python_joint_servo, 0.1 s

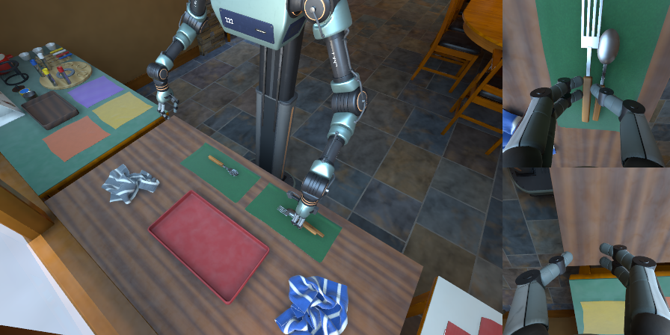R joints -28 37 102 34 -71 8, 267 -406 872, 0 0 -100, 100 0 0, 40, tips 0 -29 145, 12 27 147, -12 28 147. L joints -8 31 77 33 -66 -10, 361 451 827, 7 -1 -100, -100 5 -7, 10, tips 0 15 145, 12 -12 147, -12 -12 147. Torso joints 920. Base. Camera 827 569 1724, -49 -38 -78, -61 79 0
right.servo_j([-0.497, 0.643, 1.786, 0.592, -1.244, 0.131])
right.gripper.move(0.040)
right.move_thumb(0.000, -0.029, 0.145)
right.move_index(0.012, 0.027, 0.147)
right.move_middle(-0.012, 0.028, 0.147)
left.servo_j([-0.146, 0.532, 1.339, 0.578, -1.158, -0.181])
left.gripper.move(0.010)
left.move_thumb(0.000, 0.015, 0.145)
left.move_index(0.012, -0.012, 0.147)
left.move_middle(-0.012, -0.012, 0.147)
torso.move(0.920)
base.move(0.000, 0.000, 0.000)

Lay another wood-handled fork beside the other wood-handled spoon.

right.servo_j([-0.496, 0.643, 1.785, 0.592, -1.244, 0.131])
right.move_thumb(0.000, -0.028, 0.145)
left.servo_j([-0.215, 0.603, 1.346, 0.662, -1.105, -0.202])
left.gripper.move(0.000)
left.move_thumb(0.000, 0.009, 0.143)
left.move_index(0.012, -0.008, 0.145)
left.move_middle(-0.012, -0.008, 0.146)
